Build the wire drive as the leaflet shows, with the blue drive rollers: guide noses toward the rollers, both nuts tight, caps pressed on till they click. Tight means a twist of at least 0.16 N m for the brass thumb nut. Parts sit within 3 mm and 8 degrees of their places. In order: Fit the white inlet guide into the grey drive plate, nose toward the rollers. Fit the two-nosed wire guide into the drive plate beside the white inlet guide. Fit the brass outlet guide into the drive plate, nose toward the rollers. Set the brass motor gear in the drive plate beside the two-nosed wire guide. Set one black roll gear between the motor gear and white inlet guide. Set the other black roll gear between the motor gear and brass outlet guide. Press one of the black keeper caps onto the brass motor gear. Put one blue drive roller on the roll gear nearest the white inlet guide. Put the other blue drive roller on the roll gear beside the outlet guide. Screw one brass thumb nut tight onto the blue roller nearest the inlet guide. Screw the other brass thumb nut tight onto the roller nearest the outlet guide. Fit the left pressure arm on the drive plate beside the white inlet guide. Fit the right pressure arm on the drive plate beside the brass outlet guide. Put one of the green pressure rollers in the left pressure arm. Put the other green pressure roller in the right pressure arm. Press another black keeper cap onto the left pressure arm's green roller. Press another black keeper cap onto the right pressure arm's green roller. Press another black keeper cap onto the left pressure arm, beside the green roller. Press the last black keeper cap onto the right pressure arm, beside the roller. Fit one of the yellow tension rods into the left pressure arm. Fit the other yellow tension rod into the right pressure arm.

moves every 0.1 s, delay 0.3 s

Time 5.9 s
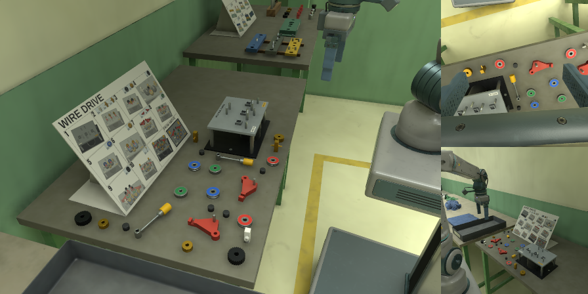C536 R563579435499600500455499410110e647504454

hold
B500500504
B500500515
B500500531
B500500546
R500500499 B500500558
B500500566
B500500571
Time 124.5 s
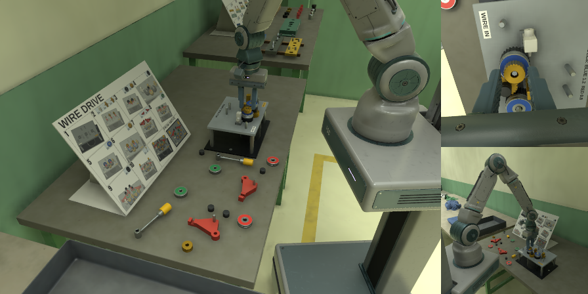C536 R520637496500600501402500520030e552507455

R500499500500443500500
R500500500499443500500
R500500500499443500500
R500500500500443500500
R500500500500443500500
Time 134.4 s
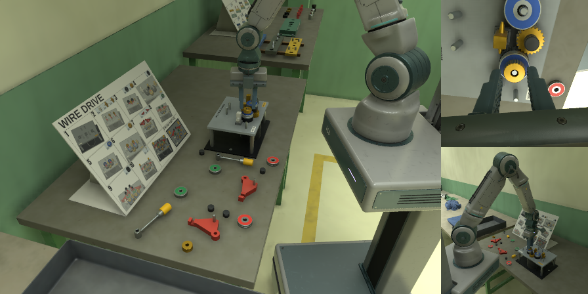C536 R520637496500600500600500503029e568506482

R500500501499443501500
R500501500500446500500
R500508500500460500500e504511519
R500515499500477500500e500514520
R500511500500490501500
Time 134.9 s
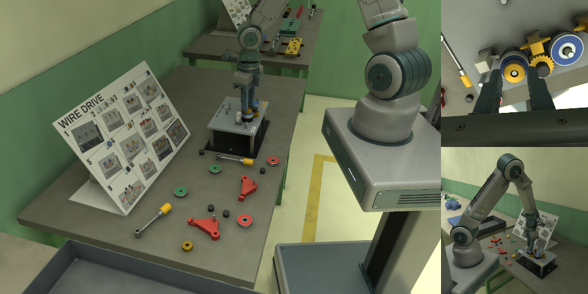C536 R520637496500600500545500589029e574509491

hold
hold
hold
R500501500500501499472
hold
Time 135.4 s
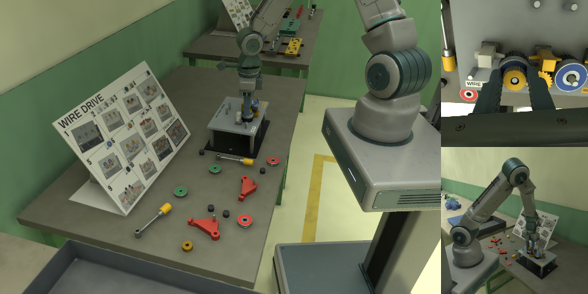C536 R520641496500600501515499599029e575514498

R500500500500500500500
hold
hold
hold
hold
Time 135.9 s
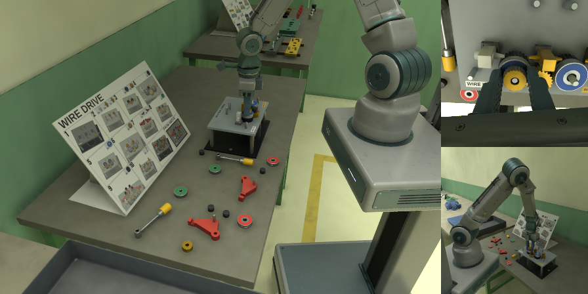C536 R520641496500600501515499599029e574514498

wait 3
R500500500500524500500
R500500500500548500500
R500500500500556500500
R500500500501556500500
R500500500501556500500
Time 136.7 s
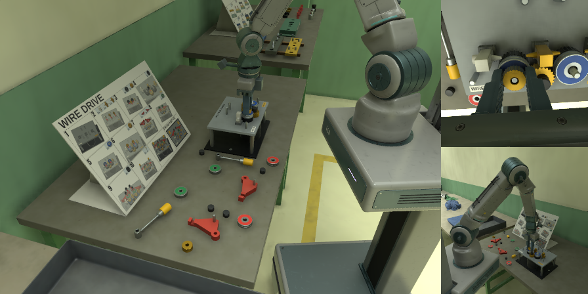C536 R520641496500600500549499587024e572512495

R500500500501556500500
R500500500501557500500
R500500500501557500500
R500500500501556500500
R500500500501556499500
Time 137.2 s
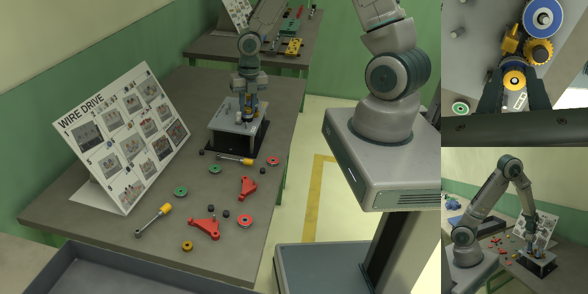C536 R520641496500600500600500510024e568510487

R500501500501556499500
R500501500501557500500
R500501500501557500500
R500501500501556499500
R500501500501556499500
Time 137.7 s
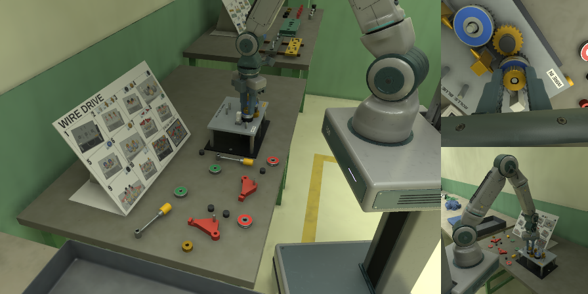C536 R520641496500600501556500417024e562508478

R500501500501556500500
R500501500501556500500
R500501500501557499500
R500501500502557499500
R500501500502556499500
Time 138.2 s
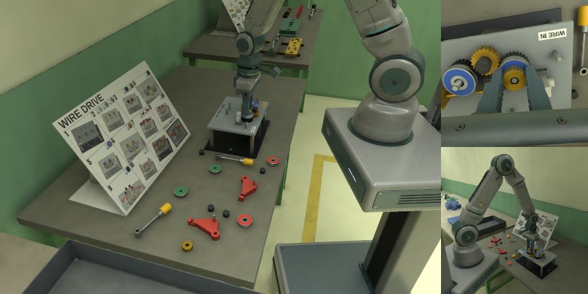C536 R520641496500600500454500411024e556508469

R500501500501556499500
R500501500501556499500
R500501500501556499500
R500500500501557499500
R500500500501557499500
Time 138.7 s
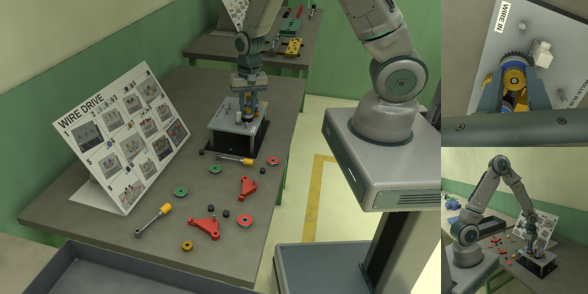C536 R520641496500600500400500498024e551509460

R500500500501553499500
R500500500501538500500
R500500500501522500500
R500500500501514500500
R500500500501513500500
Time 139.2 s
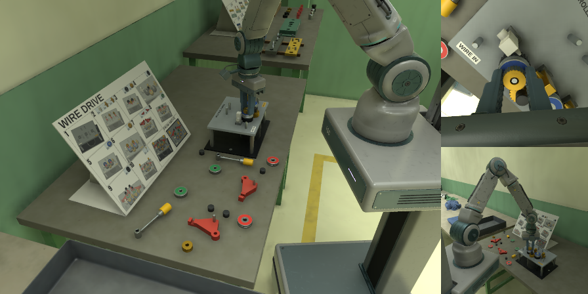C536 R520641496500600500446500584024e544512450

R500500500501513500500
R500500500501513500500
R500500500501513500500
R500500500501513500500
R500500500501510500500
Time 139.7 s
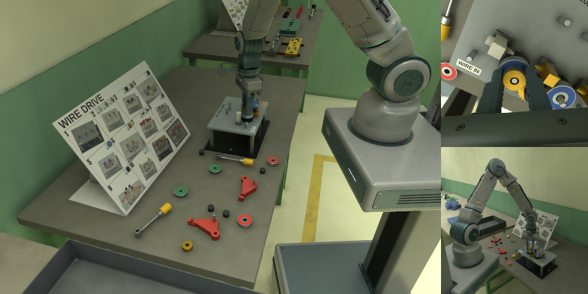C536 R520641496500600500472500596024e542514447

R500500500501507500500
R500500500500499500500
hold
hold
hold
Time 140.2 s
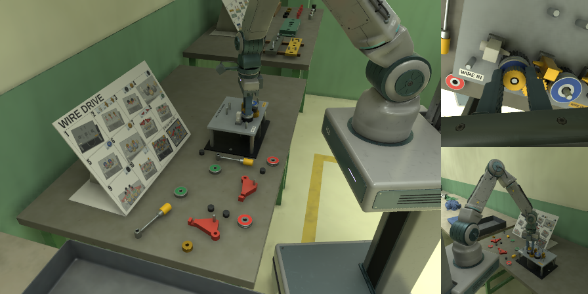C536 R520641496500600500488500599024e541515445

hold
R500500500500499500515
R500500500500499500505
hold
hold
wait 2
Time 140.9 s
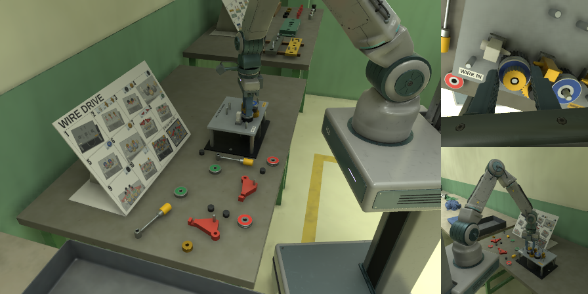C536 R520641496500600500486500599029e541514445

R500487499500499500500
R498475495500496500500
R490476478500487500500
R480483460500478500500
R475492449500470500500
R475499446500466500500
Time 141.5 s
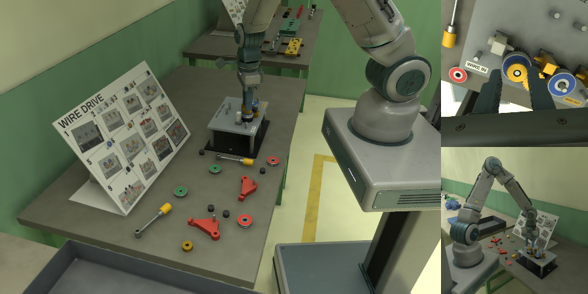C536 R519635494500600500480500598029e545511443

R476503445500463500500
R477505445499460500500
R478507444499458499500
R478508445500457500500
R479510444499456500500
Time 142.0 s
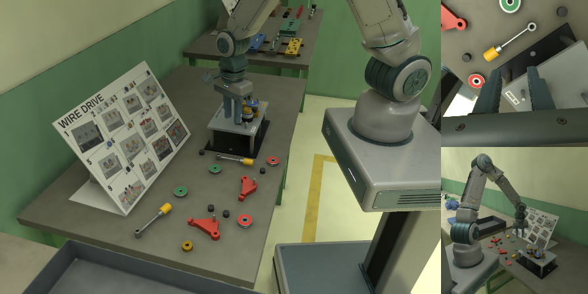C536 R506632466500600501427500568029e551508431

R479510444499455500500
R479511445499455500500
R481512444499455500500
R482513444499456500500
R482514445499458500500
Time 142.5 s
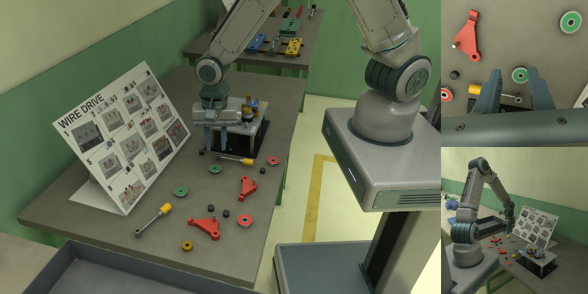C536 R493637435500600501400500491029e549511423

R483515445499460500500
R484516444499462500500
R485518444499465501500
R486521448499469501500
R490521459500476500500
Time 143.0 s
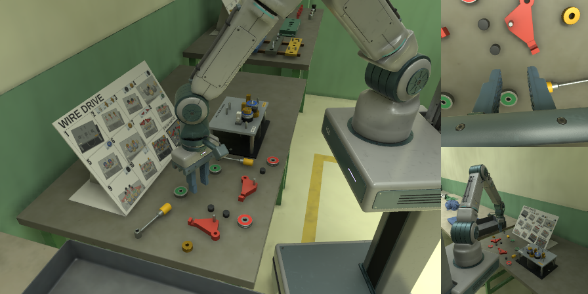C536 R483645405501600500438501421029e542520414

R494519473500484500500
R497511487
R499503497499498501500
hold
hold
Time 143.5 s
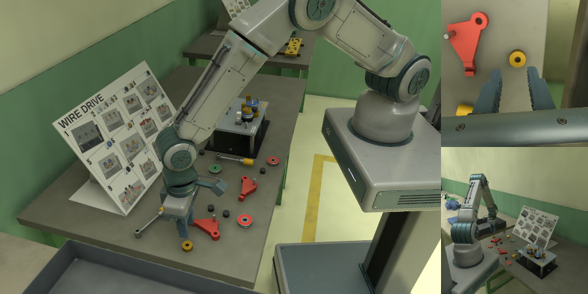C536 R478655382501600501479501402029e535533405

R500510500500501500511
R500521500
R499526500500500499500
R500525500
R500521500
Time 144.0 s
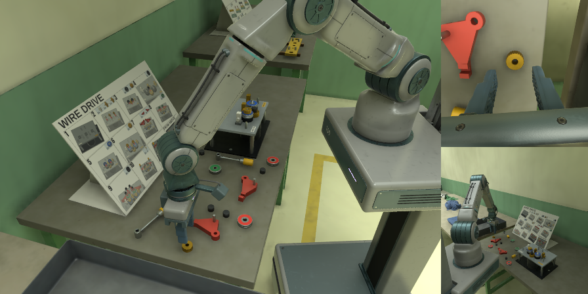C536 R477660382500600500480500402040e533537404

R500514500
R500507501
hold
hold
R500500500
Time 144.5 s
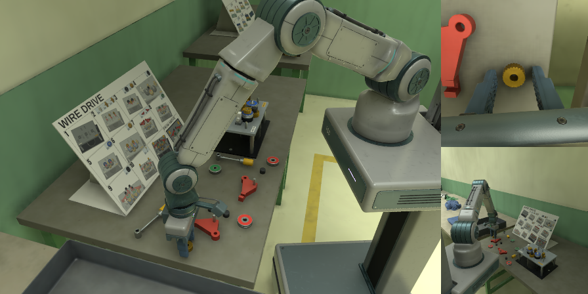C536 R477669382501600500480500402040e529543403

R500500500500500500460
hold
hold
hold
hold
hold
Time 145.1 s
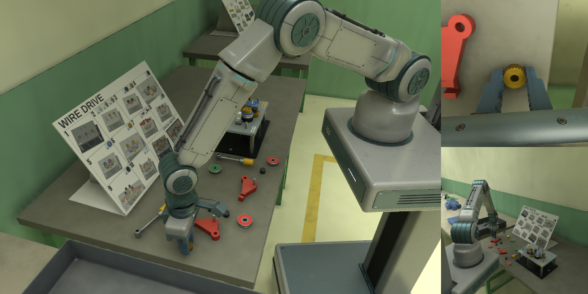C536 R477670382500600500480500402025e529544403

R500487502500498500500
R500473507500494500500
R501465522500487500500
R502465538500480500500
R504468548500475500500
R506473552500473500500
R508477553500470499500
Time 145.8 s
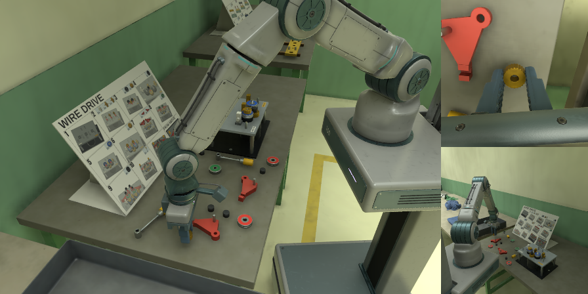C536 R478658389500600500494500400024e532532412

R510480554500468499500
R512482554500467500500
R513483554500466500500
R515484554500464499500
R516485554500463499500
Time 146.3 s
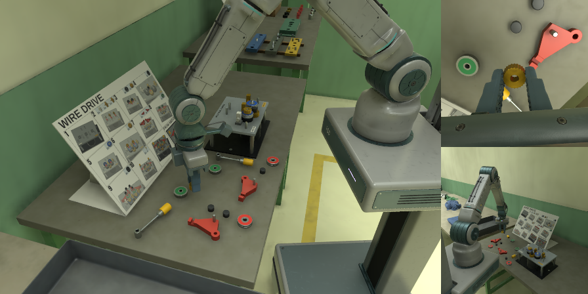C536 R481646415500600500542500409024e536521431

R518486554500463500500
R519487554500463500500
R520489554500463500500
R521490553500463500500
R522490553500463500500
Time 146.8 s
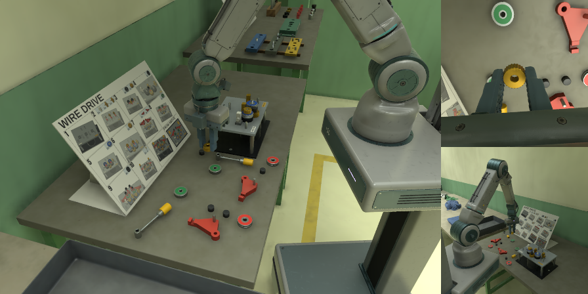C536 R490637445500600501590501456024e546512454

R524491553500464500500
R525493552500466500500
R526494552500467500500
R527496551500468500500
R529498551500470500500
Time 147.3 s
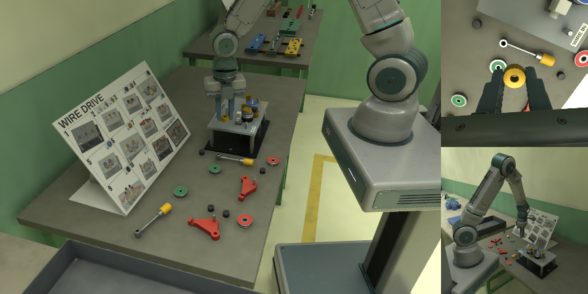C536 R502632474499600501597501524024e560507474

R530501549500473500500
R529505546500476500500
R522511534500482500500
R514515521500489500500
R506511509501495500500
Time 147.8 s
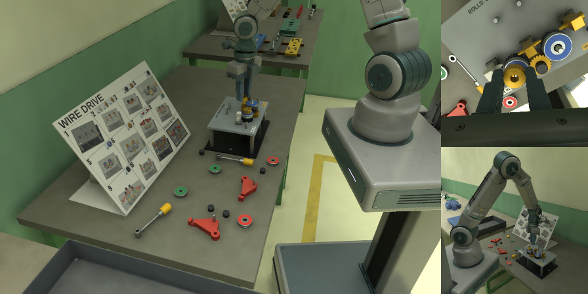C536 R518630502499600500568500573024e577507490

hold
hold
hold
R500500500
R500502501
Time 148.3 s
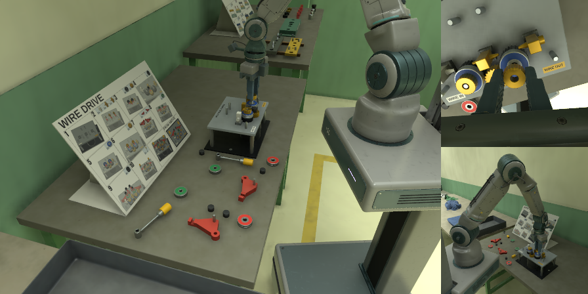C536 R525636512499600501553500585024e581510497

R500504501
R500504500
R500504500
R501504500
R500504500
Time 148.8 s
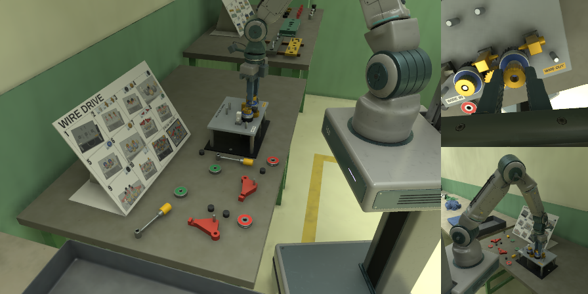C536 R525637512499600501553500585024e580511497

R500504500
R500504500
R500503499
hold
hold
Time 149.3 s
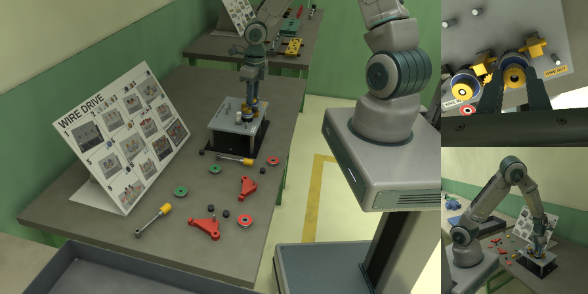C536 R525639513499600501553500585024e579512498

R500502499499523500500
R500502499499547500500
R500502499499555499500
R500502499499556500500
R500502499499557500500
R500502499499557500500
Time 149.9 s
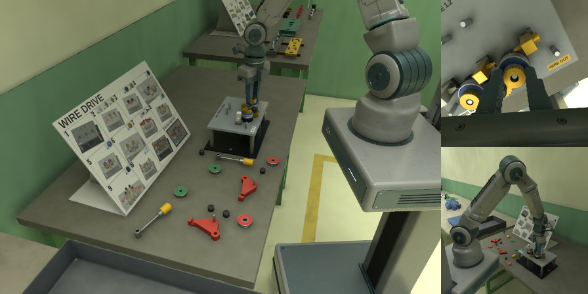C536 R525639512499600501578500562024e577511496

R500502499499557500500
R500502499499557500500
R501502499499557500500
R501502499499557500500
R501502499500557500500
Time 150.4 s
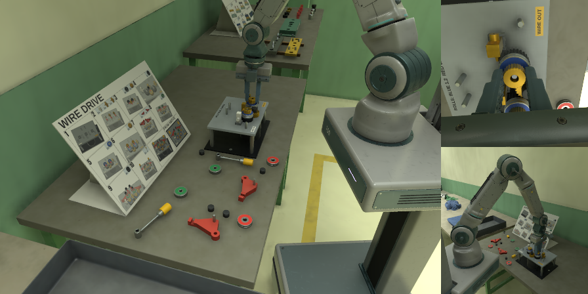C536 R525639512499600501593501462024e570509487

R501502499500556500500
R501502499499556500500
R501502499499557500500
R501502499500557500500
R501502499500557500500
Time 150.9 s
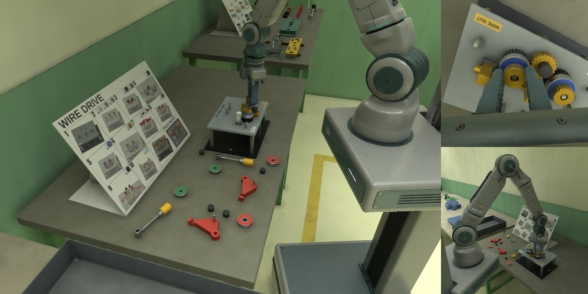C536 R525639512498600501512501401024e563508479

R501502499499557500500
R501502499499557501500
R501502499500557501500
R501502499500557500500
R501502499499557500500
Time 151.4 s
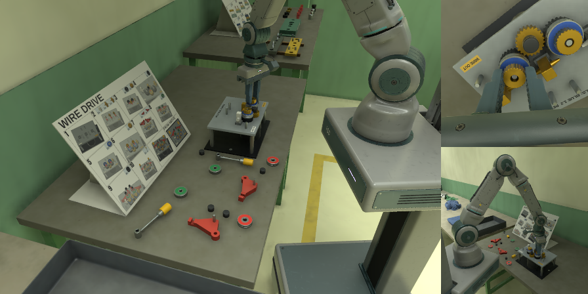C536 R525639512499600502419500441024e556509471

R501502499499557501500
R501502499500557501500
R501502499500557500500
R501502499500557500500
R501502499500556501500
